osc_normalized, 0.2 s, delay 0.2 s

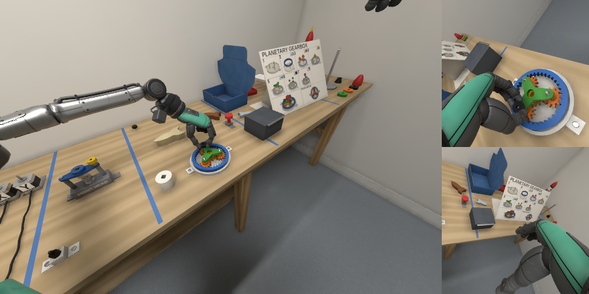R 520 -141 387, 0 1 -100, 99 16 1, 96, tips 15 -12 123, 21 106 124, 4 106 125, -13 107 122, -28 104 102. L 571 208 54, 0 2 -100, -42 91 1, 14, tips 22 -33 123, 25 -63 125, 6 -62 124, -10 -43 56, -22 -42 51. Base. Camera 205 24 383, 72 23 -66, 25 -97 -7

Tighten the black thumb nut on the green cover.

[0.000, 0.000, 0.000, 0.000, 0.000, 0.000, -1.00, 0.000, 0.000, 0.000, 0.000, 0.000, 0.000, 0.000, 0.000, 0.000, 0.000, 0.000, 0.000, 0.000, 0.000, 0.000, 0.003, -0.004, 0.005, -0.001, 0.006, -0.619, 1.00, -0.011, 0.006, 0.004, -0.004, 0.010, -0.005, 0.000, -0.007, 0.002, 0.000, 0.000, 0.000, 0.000, 0.000, 0.000, 0.000, 0.000, 0.000]
